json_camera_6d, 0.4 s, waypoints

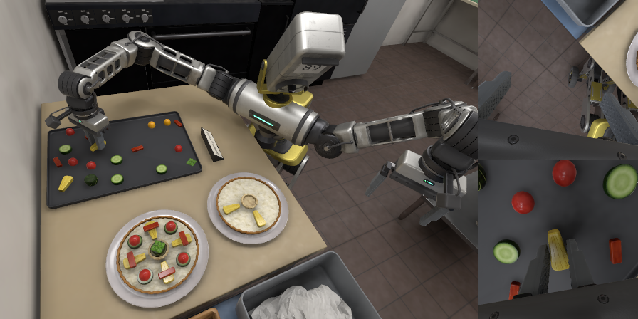R -443 -51 818, -15 66 74, -87 -44 21, 22. L 345 98 572, -14 66 74, -83 -48 27, 110. Base. Camera 675, 14 -66 -74
{"right": {"position": [-0.443, -0.051, 0.818], "rotation": [-0.462, 0.617, -0.637, -0.875, -0.435, 0.213], "gripper": 0.022}, "left": {"position": [0.345, 0.098, 0.572], "rotation": [-0.537, 0.578, -0.615, -0.832, -0.483, 0.273], "gripper": 0.110}, "base": [0.000, 0.000, 0.000]}

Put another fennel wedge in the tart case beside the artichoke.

{"right": {"position": [-0.309, -0.034, 0.785], "rotation": [-0.586, 0.543, -0.601, -0.796, -0.525, 0.302], "gripper": 0.020}, "left": {"position": [0.345, 0.098, 0.572], "rotation": [-0.537, 0.578, -0.615, -0.832, -0.483, 0.273], "gripper": 0.110}, "base": [0.000, 0.000, 0.000]}
